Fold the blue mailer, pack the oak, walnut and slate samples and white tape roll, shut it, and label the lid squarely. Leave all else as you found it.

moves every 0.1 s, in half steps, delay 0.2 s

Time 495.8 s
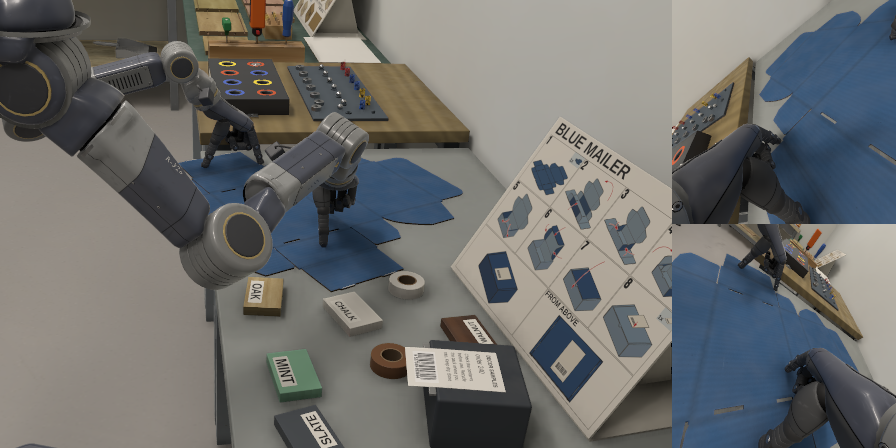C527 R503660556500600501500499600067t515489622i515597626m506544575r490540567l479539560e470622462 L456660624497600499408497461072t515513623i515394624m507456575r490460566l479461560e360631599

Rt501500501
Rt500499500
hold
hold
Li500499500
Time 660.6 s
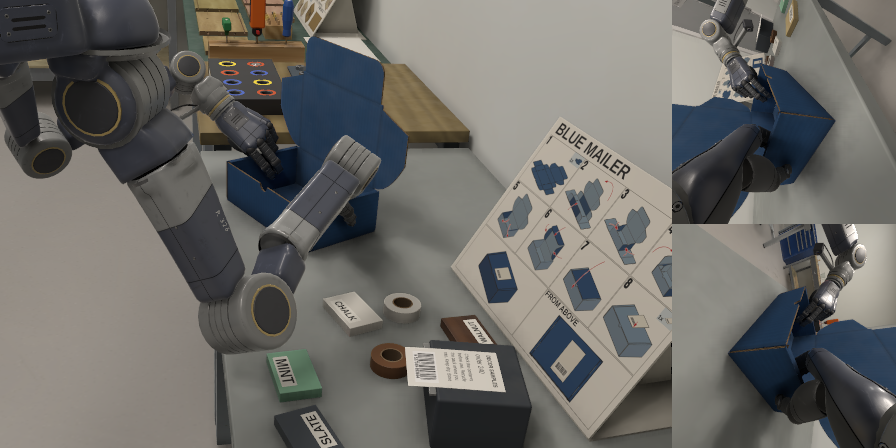C527 R513653549543582539440493580006t513540623i523560625m506561624r490543556l478542551e479634443 L475653600550582530441506581005t515452623i523432625m506432625r490456556l478458551e374636571

Rt503510496i499496499m500495498 Lt501490496i500504499m499506498 B502552446
Rt503512496 Lt501492496i500503499m499505498 B503559439
Rt503514495i500495499m500494498 Lt501490496i500504499m500506498 B504562434
Lt501488494i500505498m500507497 B504563432
Rt502509497i500498499m500496499 Lt501487494 B504562434
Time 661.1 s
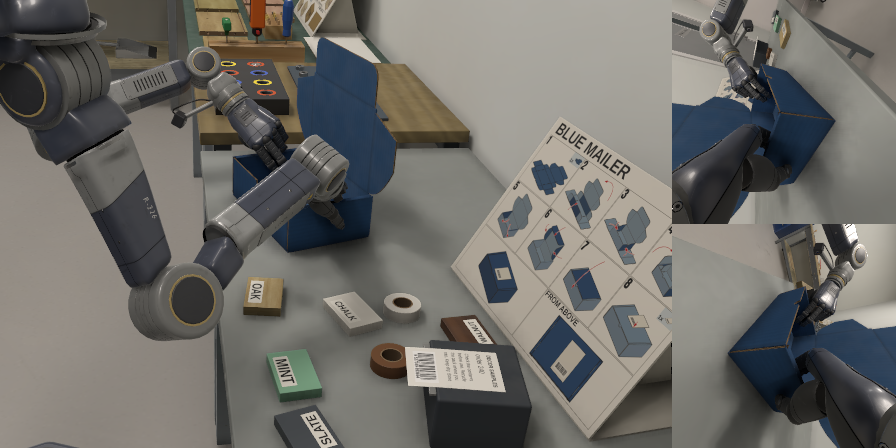C527 R507653545549582530457493590006t514540623i523560625m506561624r490543556l478542551e457634447 L480653603555581520457506590005t515452623i523432625m506432625r490456556l478458551e376636591

Rt502510496i499497499m500495498 Lt501486494i499505499 B503559438
Rt502512496i499496499 B503552445
Rt502514495i499495498m499494497 Lt501489495m499506498 B502543454
Lt502487494m499507498 B501532465
Ri499494498m499493497 B500521477
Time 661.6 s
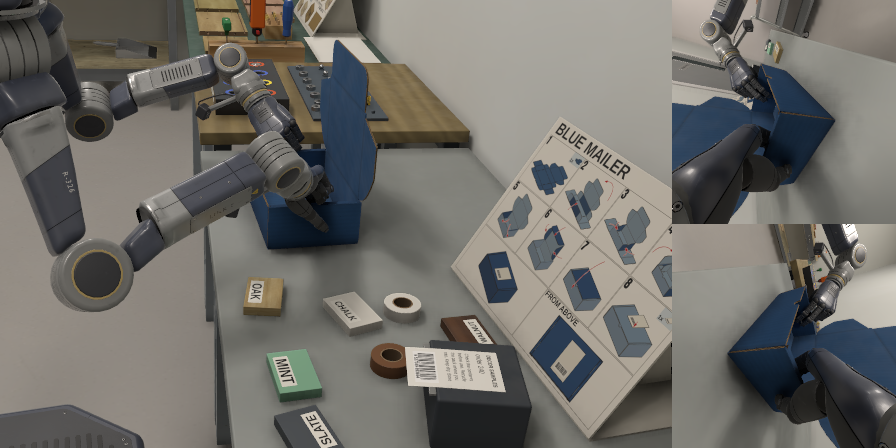C527 R501653543555582517479494597005t514540623i523560625m507561624r490543556l478542551e428634459 L487653605558581507480507598005t515451623i523432625m506432625r490456556l478458551e384636617

Rt502509497i500497500m500496499
hold
Rt502510496i500497499m500495498
Rt502510497m500495498
hold
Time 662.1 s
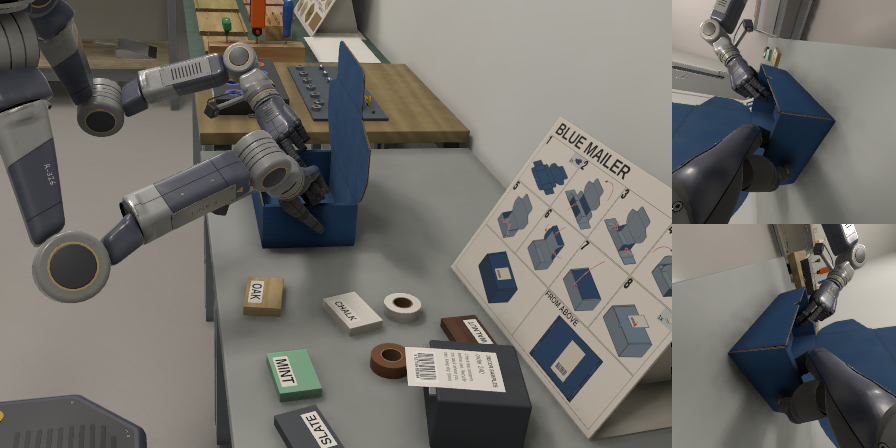C527 R500653541556582515484493598006t514540623i524560625m506561625r490543556l478542551e420634464 L490653604558581504485506599005t515452623i523432625m506432625r490456556l478458551e388636625

hold
R498496501t501505498i500499499m500498499 L498498501t501493497i500503499m500504499
Rt500500499i500501500m499500500 L498496501t500501500i500501500m500501500
R498494501t500499500i500502500m500502500 L498494501t500502500i500499500m500499500
R497494499t500498500i500503500m500503500 L498494501t500502500i500497500m500497500
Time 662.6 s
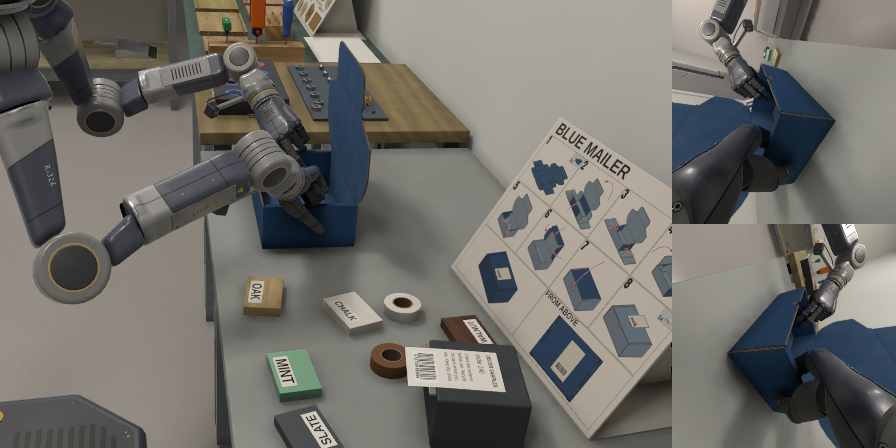C527 R500653541556582514484493598006t514539624i524560625m507560624r490543556l478542551e420634464 L490653604558582503485506599005t515452623i523432625m506431625r490456556l478458551e388636625

R499494498t500497500i500504500m500504500 L498494501t500503500i500496500m500496500
R497490499t500489500i500508500m500508500r500499502l500499501 L498492501t500514501i500492500m500492500r500501502l500501501
R491470497499500504500t501481501i500515501m500516501r500497503l501498505 L494482500499500503500t500527502i500484501m500485500r500502506l501503503
R483448493497500511500t501474501i500522501m500521501r500498506l500499503 L489470499500500506500t500532502i500478501m500478500r500501504l500501504
R478432490498502520500t501472501i500526501m500524501r500499504l500498506 L485456499499500509500t500534500i500477500m500475500r500502506l500501503
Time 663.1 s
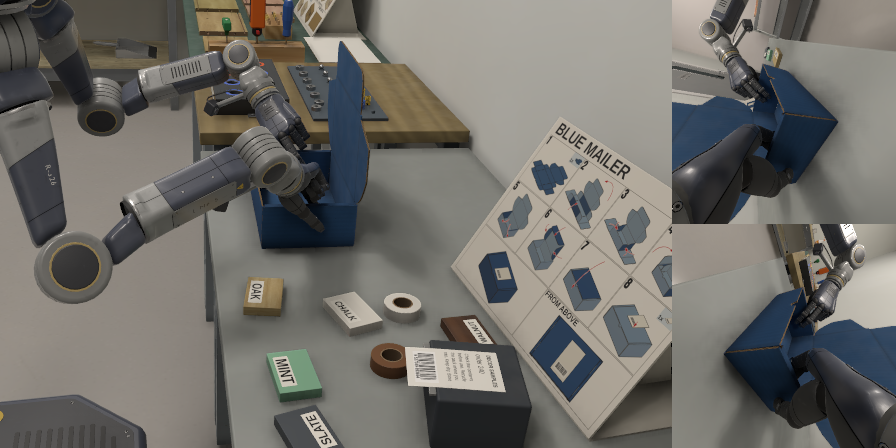C527 R499651541555582515484493598021t514532624i524567625m506568625r490542557l478542552e421634463 L489651604558582503485506599022t515462624i523425625m506425625r490457557l478459551e388636625

R474426485500506525500t501479500i500518500m500518500l500499504 L481448500497500511500i500487500m500485500r500501504l500499504
R478434478500516532500m500509499r500500502 L480446502497496516500t500514499i500495499m500495499r500502503l501501504
R483448474501522535500l500500502 L480450504493492519500i500502500m500503500r500500502l501501504
R488460470501526535500t500498500r500500502 L481456506492488521500i500503500m500505500r500500502
R490466468501528535500r500500502l501500501e520474485 L482464508492484521500i500504500
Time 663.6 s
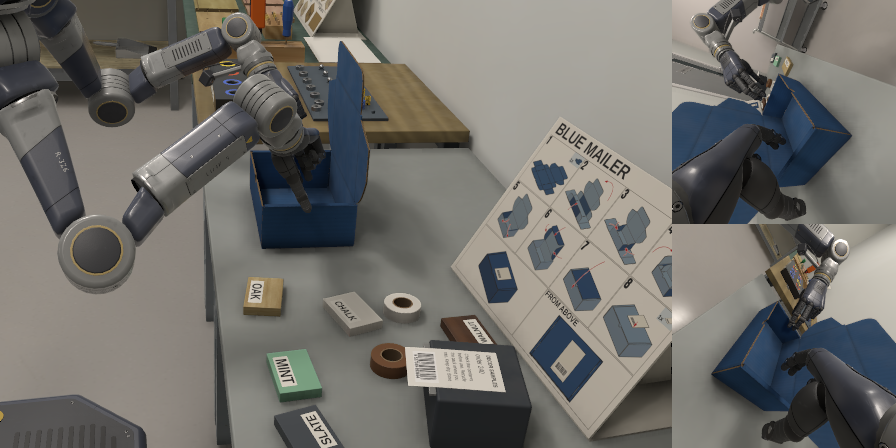C527 R493634537537593510494492599081t515500625i524595626m506595625r490540563l478539558e430626460 L485639604548588502482507598085t515501624i523401626m506400625r490460564l479461558e392632629

R490470468502532533500r500500502e514478485 L482470510492482521500
R489476466503536530500r500500502 L485474511490482522500
R488482464503538524500 L485476511490482522500
R490488461502540518500 L485478513492480521500
R488496462500544513500 L485478513492478520500
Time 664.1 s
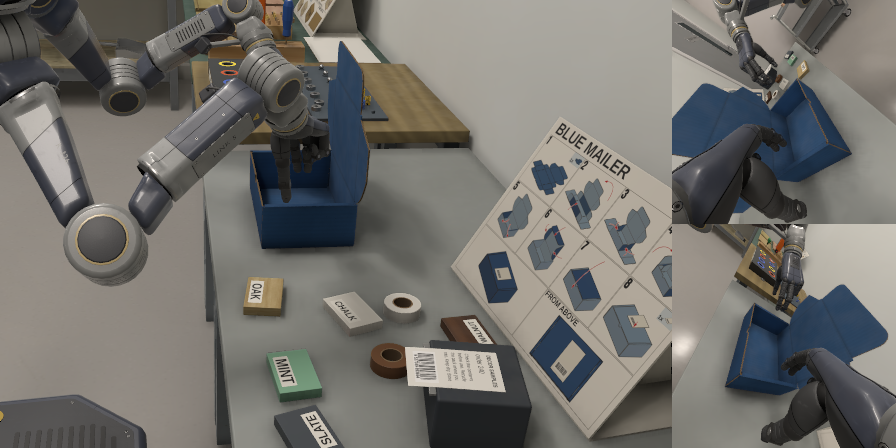C527 R490626528509599506526492596082t515498625i524595626m506595625r491540566l479539559e435621456 L480631607529596501466510593082t515502624i523405626m506404625r490460566l479461559e397627633

R487500464499546509500 L486478515492478520500
R488502464499546504500 L484478516491476518500
R488504464499546503500 L483480518492474515500
R487506464498546501500e469516495 L483480520494474513500
R487506466496544501500 L483478520495472510500
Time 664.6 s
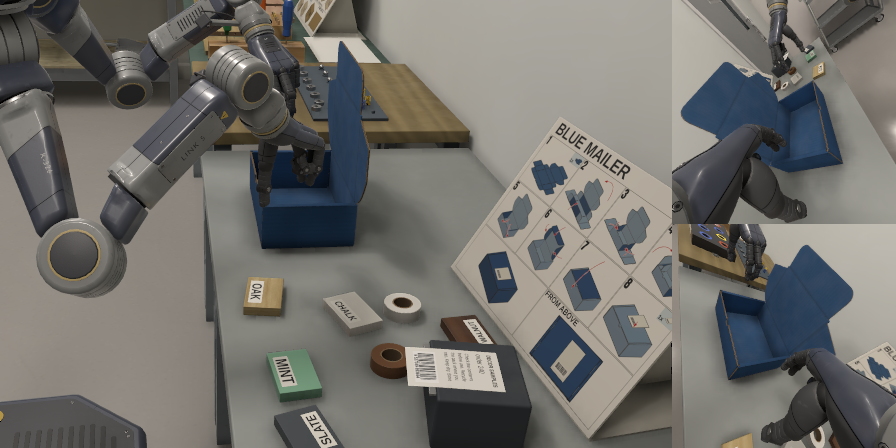C527 R487626518502600505564495577082t515498625i524595626m506595625r491540566l479539559e428624454 L475625611511599497445509583082t515502624i523405626m506404625r490460566l479461559e399624636

R489510466499544503500 L482478523497470505500
R489514466499546503500 L482480523499470503500
R488518464497546503500 L482482523498470501500e483502507
R488522464497544503500 L484482522498470501500
R488536464498544501500 L484482522500472500500
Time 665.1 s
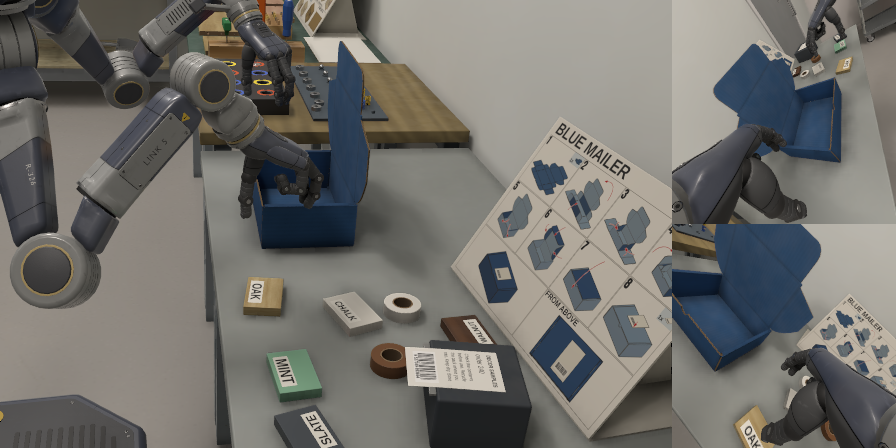C527 R484629508502600502590497543082t515498625i524595626m506595625r491540566l479539559e419630455 L471620617506600495424508565082t515502624i523405626m506405625r490460566l479461559e397625637

R487548466498544501500 L485484519500474500500
R489548472499538503500e453528530 L487486517500478500500
R493540477497530503500e464520524 L489490512500484500500
R495524485498516501500e480510515 L496494506500490500500
hold
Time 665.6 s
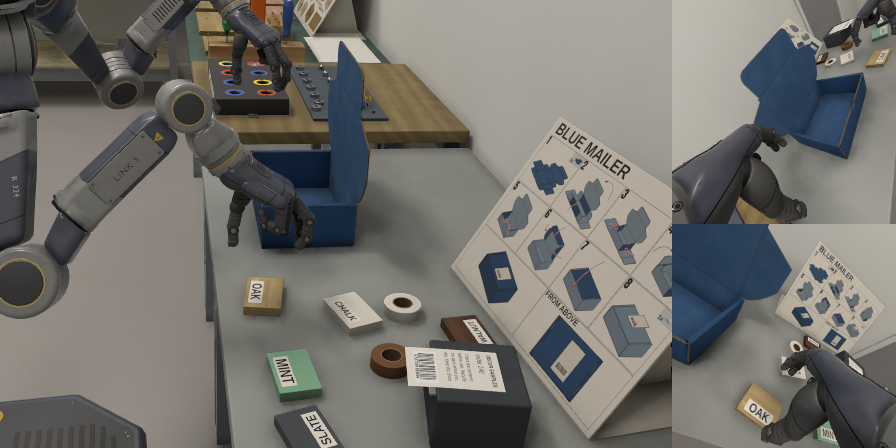C527 R481640499500600501600500505082t515498625i524595626m506595625r491540566l479539559e407638462 L468616622508600496411509544082t515502624i523405626m506405625r490460566l479461559e393626638

hold
R498498501500500500500
hold
hold
hold
R499500496
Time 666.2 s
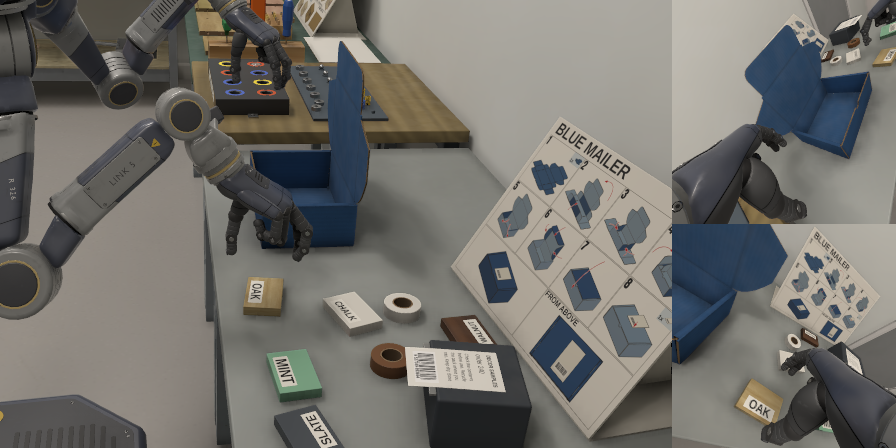C527 R481642498500600500600500501082t515498625i524595626m506595625r491540566l479539559e404639464 L467616623508600496410508542082t515502624i523405626m506405625r490460566l479461559e393626638

hold
hold
hold
R499522496t500504500i500497500m500495501
R498546494
R499556496i500497500m500495500
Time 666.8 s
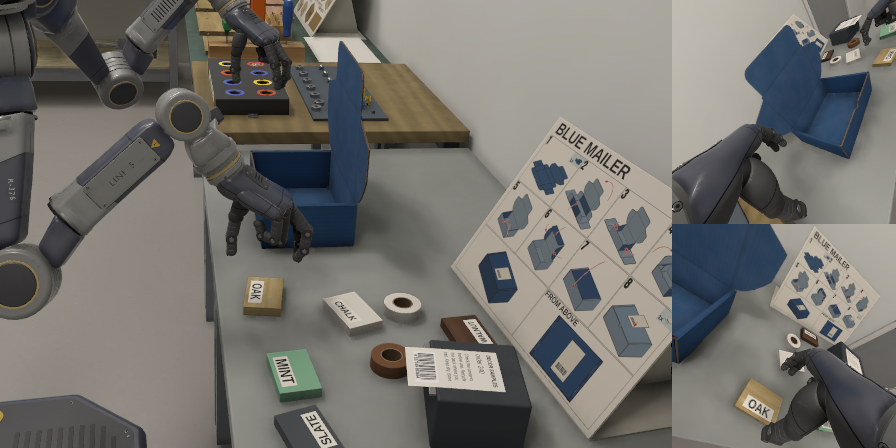C527 R481642498500600500600500501082t515498625i524595626m506595625r491540566l479539559e404639464 L467616623508600496410508542082t515502624i523405626m506405625r490460566l479461559e393626638

R499556498t500503500i500497500m500495500
R497552499t500503500i500497500m500495500
R497544499t500503500i500497500m500495500e463512556
R498526501t500503500i500496500m500495500
Rt500503500m500495500
